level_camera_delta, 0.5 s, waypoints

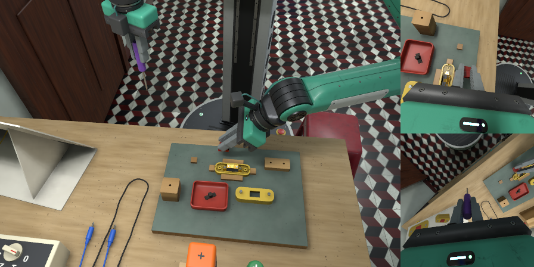R -157 437 605, 0 100 1, 83 1 -55, 16. L 31 630 496, -64 76 8, 13 1 99, 14. Camera 700, -3 77 64, 100 4 0

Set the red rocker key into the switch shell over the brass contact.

R500500499500500500484 L494526515500500500512
